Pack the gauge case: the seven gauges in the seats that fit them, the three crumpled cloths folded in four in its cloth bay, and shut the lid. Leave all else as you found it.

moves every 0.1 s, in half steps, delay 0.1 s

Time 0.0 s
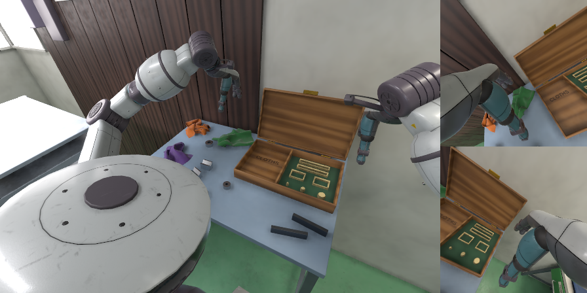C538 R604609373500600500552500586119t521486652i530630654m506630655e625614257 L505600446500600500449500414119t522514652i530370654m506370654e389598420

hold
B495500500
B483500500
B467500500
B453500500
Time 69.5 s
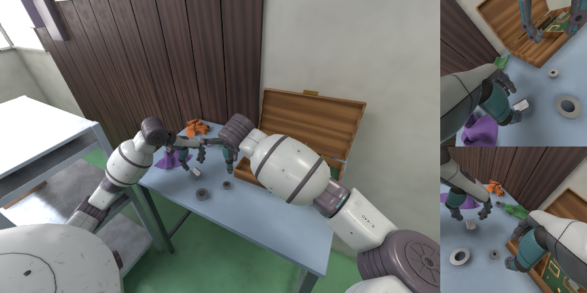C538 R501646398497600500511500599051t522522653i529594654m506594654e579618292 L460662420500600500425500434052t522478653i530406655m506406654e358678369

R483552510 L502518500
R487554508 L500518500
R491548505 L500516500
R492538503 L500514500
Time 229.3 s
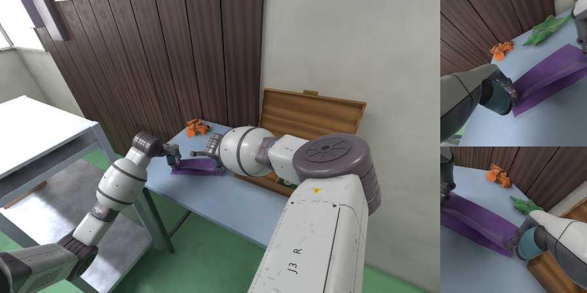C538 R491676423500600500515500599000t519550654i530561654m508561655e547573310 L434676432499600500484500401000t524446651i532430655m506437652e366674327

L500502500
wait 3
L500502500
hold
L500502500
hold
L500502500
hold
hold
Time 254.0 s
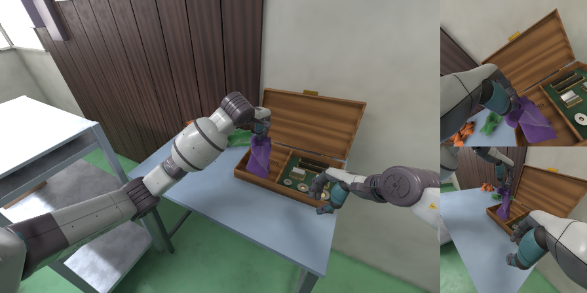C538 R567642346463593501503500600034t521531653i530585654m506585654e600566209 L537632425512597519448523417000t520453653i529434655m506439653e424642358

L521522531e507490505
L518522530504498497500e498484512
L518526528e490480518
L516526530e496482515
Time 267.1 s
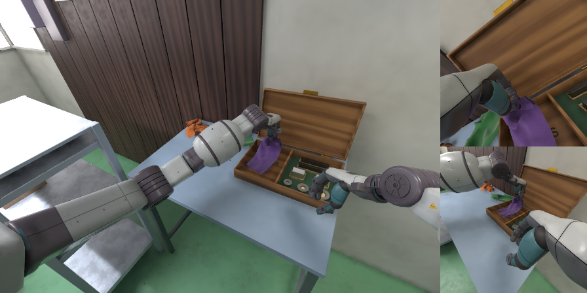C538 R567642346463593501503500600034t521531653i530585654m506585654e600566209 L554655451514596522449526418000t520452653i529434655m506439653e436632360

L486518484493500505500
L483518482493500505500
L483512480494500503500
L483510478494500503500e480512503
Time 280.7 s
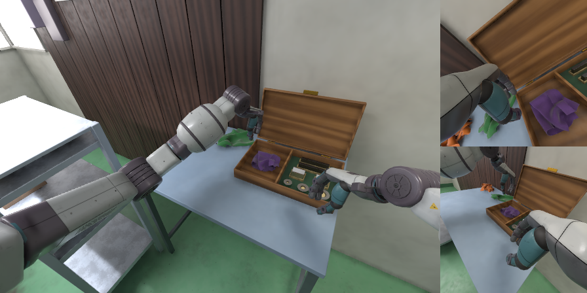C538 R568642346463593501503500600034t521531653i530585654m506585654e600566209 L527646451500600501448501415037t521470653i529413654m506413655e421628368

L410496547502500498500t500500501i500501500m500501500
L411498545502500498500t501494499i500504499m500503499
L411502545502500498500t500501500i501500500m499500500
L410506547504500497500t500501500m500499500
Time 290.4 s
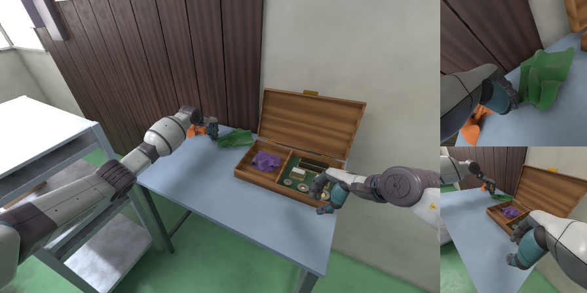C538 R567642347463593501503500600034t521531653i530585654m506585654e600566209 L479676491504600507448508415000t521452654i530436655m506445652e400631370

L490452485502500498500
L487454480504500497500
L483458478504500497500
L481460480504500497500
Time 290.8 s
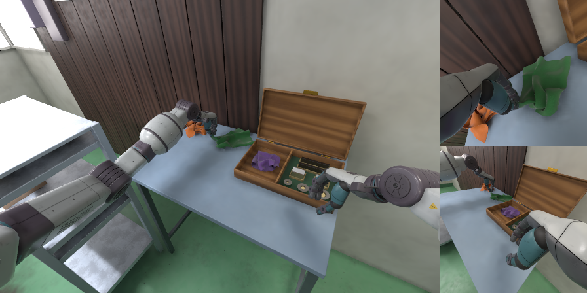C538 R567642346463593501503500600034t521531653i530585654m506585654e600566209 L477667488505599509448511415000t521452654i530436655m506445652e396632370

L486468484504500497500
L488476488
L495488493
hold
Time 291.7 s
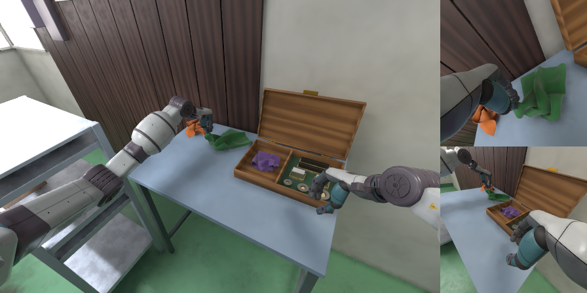C538 R567642346463593501503500600034t521531653i530585654m506585654e600566209 L474659484507599512449514415000t520452654i530436655m506445652e389635369

hold
hold
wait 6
L499484494502500498500
L498466484505500495500
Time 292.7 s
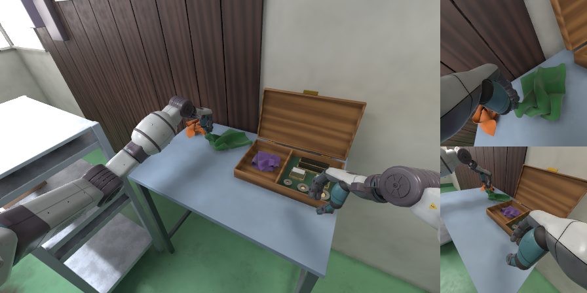C538 R567642346463593501503500600034t521531653i530585654m506585654e600566209 L474659484507599512449514415000t520451653i530436655m506445652e388635368

L494444475509500495500
L494432469509500495500
L495422466511500492500
L495422464511500492500
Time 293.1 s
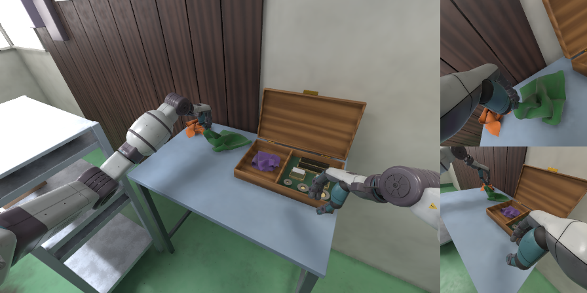C538 R567642347463593501503500600034t521531653i530585654m506585654e600566209 L474649480510598517449520416000t520451653i530436655m506444652e383636367

L493424465509500493500e465498499
L493422465509502495500
L489422463511502494500
L489424461511500492500
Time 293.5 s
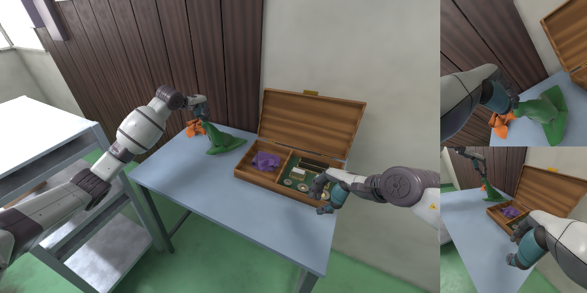C538 R567642346463593501503500600034t521531653i530585654m506585654e600566209 L472631472515595526450531419000t520451653i530436655m506444652e375636366

L486426460511500492500
L486428460511500492500
L486428458513500492500
L484426460513500490500
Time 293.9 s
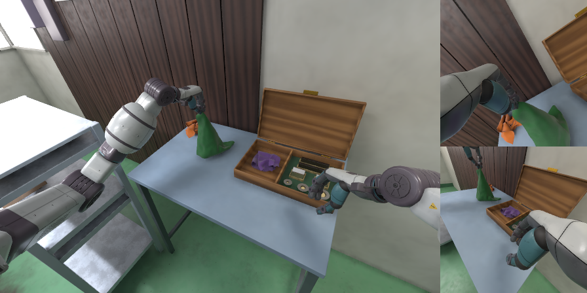C538 R567642346463593501503500600034t521531653i530585654m506585654e600566209 L470617465520592534452539421000t520451653i530436655m506444652e370637365

L484428458513500492500
L484428458511500492500
L484428458511500492500
L485430462511502492500
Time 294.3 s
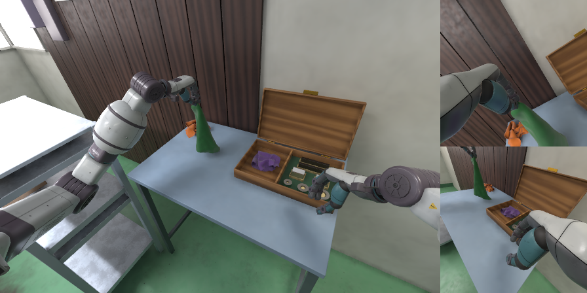C538 R567642346463593501503500600034t521531653i530585654m506585654e600566209 L467600456526586543455551426000t520451653i530436655m506444652e365637364

L489442467511500492500
L493458477507500495500
L496480488
L498492498
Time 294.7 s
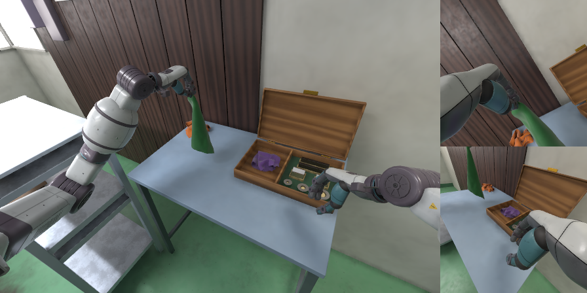C538 R567642346463593501503500600034t521531653i530585654m506585654e600566209 L465589450530582549457557430000t520451653i530436655m506444652e363636364

L500500500
hold
hold
hold
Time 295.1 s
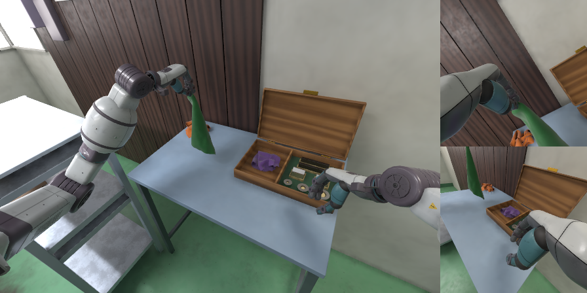C538 R567642347463593501503500600034t521531653i530585654m506585654e600566209 L465588450530582549457557430000t520451653i530437655m506444652e363636364

hold
hold
hold
hold
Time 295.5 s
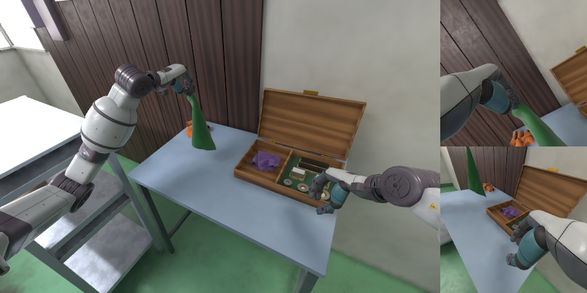C538 R567642346463593501503500600034t521531653i530585654m506585654e600566209 L465588450530582549457557430000t520451653i530437655m506444652e363636364

hold
hold
hold
hold
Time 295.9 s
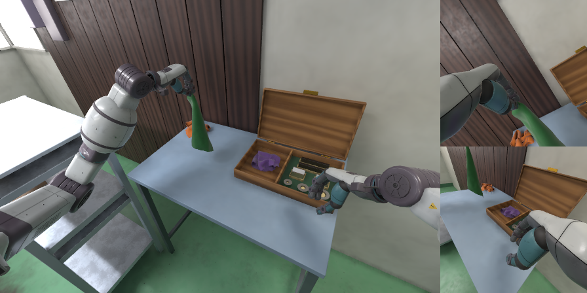C538 R567642346463593501503500600034t521531653i530585654m506585654e600566209 L465588450530582549457557430000t520451653i530437655m506444652e363636364

hold
hold
hold
hold
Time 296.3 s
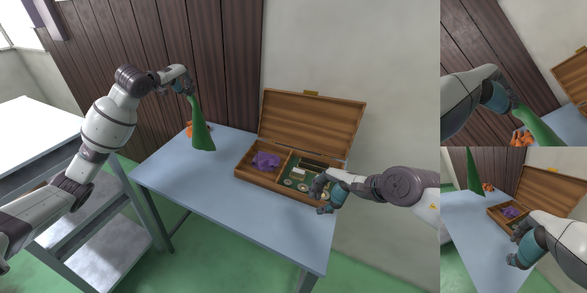C538 R567642346463593501503500600034t521531653i530585654m506585654e600566209 L465588450530582549457557430000t520451653i530437655m506444652e363636364

R500500500500500502500
R496498503501502504500
R493498507501504506500
R485494510499506508500
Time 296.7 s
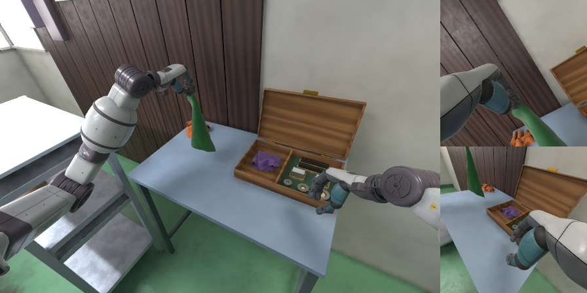C538 R567642347461592502503500600034t521531653i530585654m506585654e601567209 L465588450530582549457557430000t520451653i530437655m506444652e363636364

R482492513500508512500
R476490515500512516500
R472490518501514518500
R469486523501516522500
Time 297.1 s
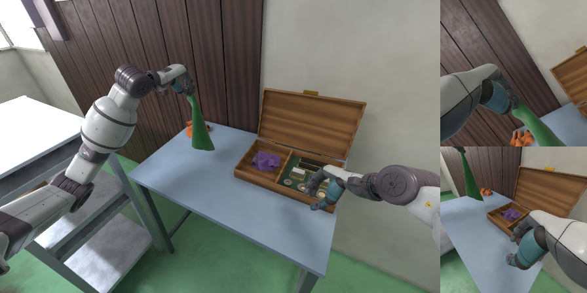C538 R562640350453588505511501599034t521531653i530585654m506585654e601567211 L465588450530582549457557430000t520451653i530437655m506444652e363636364

R465482525500516526500
R461480528500518530500
R458478530498522533500
R456474532497524537500
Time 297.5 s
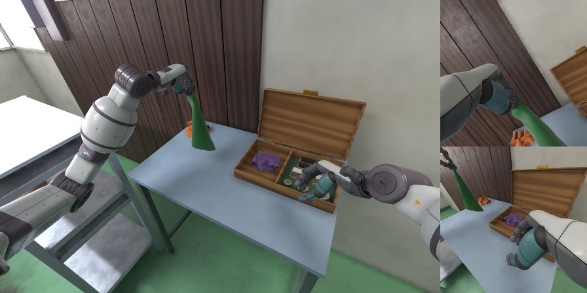C538 R555636355440579510521503598034t521531653i530585654m506585654e601568213 L465588450530582549457557430000t520451653i530437655m506444652e363636364

R456470534498524541500
R456468534496526545500e500520514
R454468535494526547500e500520514
R455464537495526551500e499518520
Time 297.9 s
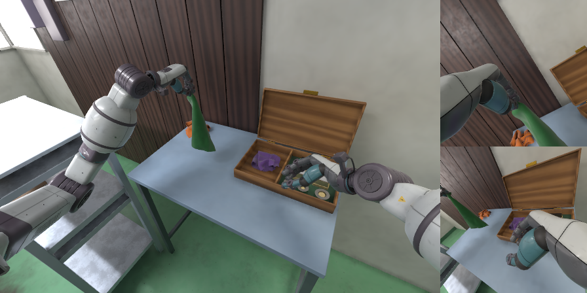C538 R546629362423560520535514593034t521531653i530585654m506585654e601570216 L465588450530582549457557430000t520451653i530437655m506444652e363636364

R457462538493528553500e499518520
R461460538490528558500e499520518
R463460538488528562500e499520518
R465460537489528564500e499522518
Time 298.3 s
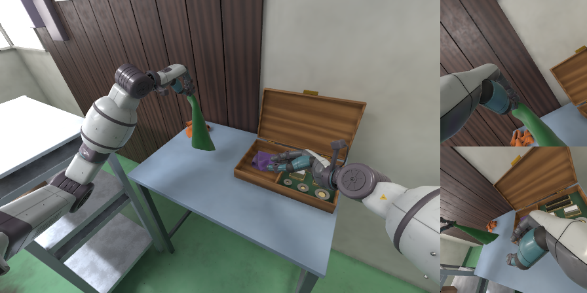C538 R536620370411530534543534584034t521531653i530585654m506585654e600574220 L465588450530582549457557430000t520451653i530437655m506444652e363636364

R469464537487528566500e499524518
R475460536485528569500e497524521
R479464535482528573500e497526521
R482468533482526575500e495526525
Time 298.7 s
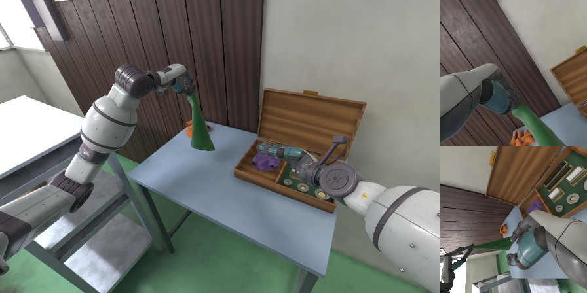C538 R529609380416487553533564569034t521531653i530585654m506585654e600579226 L465588450530582549457557430000t520451653i530437655m506444652e363635364

R488474530481524577500
R492476529481524579500
R494486527479524582500e493530523
R497492523479522582500e493528523
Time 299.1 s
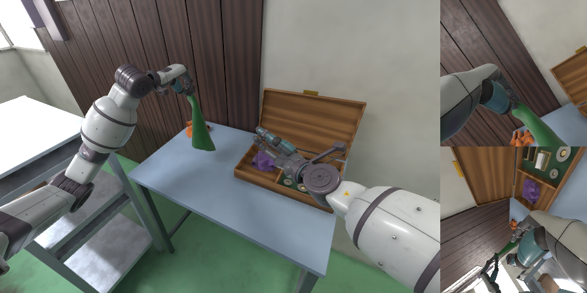C538 R528603386439458567506582556034t521531653i530585654m506585654e599584229 L465588450530582549457557430000t519451653i530437655m506444652e363635364

R497494521479520584500e493528521
R497506519478520586500e493532521
R500506516478520586500e491532521
R498518512477518584500e491532519
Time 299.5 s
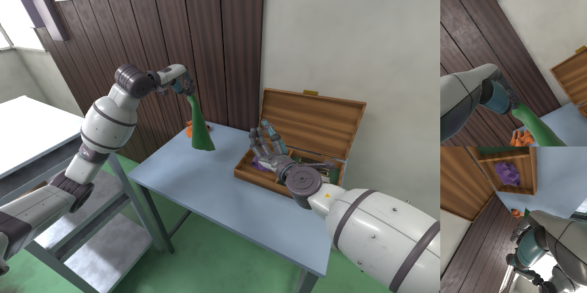C538 R530601392486446583458579545034t521531653i530585654m506585654e597591235 L465588450530582549457557430000t519451653i530437655m506444652e363636364

R495520509479518584500e491534519
R495524507481518583500e490534518
R491532505481516583500e488536518
R488530502481516583500e488532516
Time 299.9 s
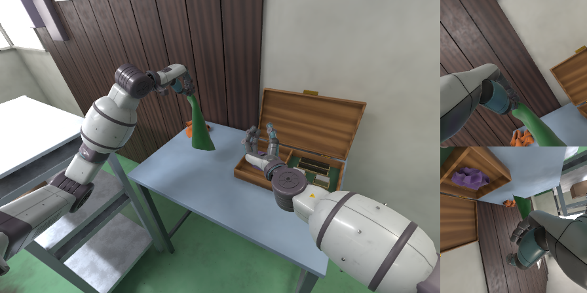C538 R530607394526463589424549542034t521531653i530585654m506585654e595598239 L465589450530582549457557430000t519451653i530437655m506444652e363635364

R486536498481516583500e488534516
R483536496483516581500e488534516
R481536495484516577500e488534514
R479534493484516575500e488532512
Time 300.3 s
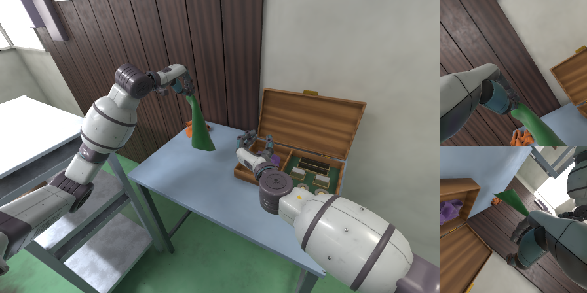C538 R529615394548498588413505548034t521531653i530585654m506585654e592605242 L465589450530582549457557430000t519451653i530437655m506444652e363636364

R477536491486516573500e488532512
R476532489488518570500e488532512
R474534489487518568500e487532510
R472528490489516564500e487528510
